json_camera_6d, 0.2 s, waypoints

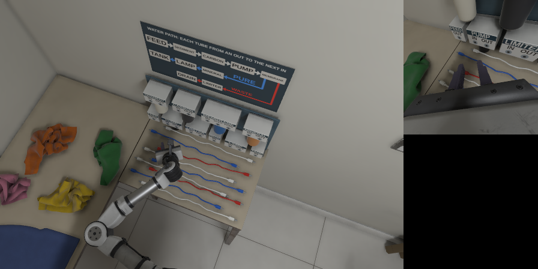R -158 44 1494, -19 -47 87, 97 -23 8, 30. Base. Camera 1535, -1 -40 -91
{"arm": {"position": [-0.158, 0.044, 1.494], "rotation": [-0.162, -0.854, -0.494, 0.969, -0.232, 0.083], "gripper": 0.030}, "base": [0.000, 0.000, 0.000]}

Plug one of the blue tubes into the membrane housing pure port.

{"arm": {"position": [-0.170, 0.029, 1.540], "rotation": [-0.273, -0.845, -0.460, 0.915, -0.375, 0.147], "gripper": 0.030}, "base": [0.000, 0.000, 0.000]}
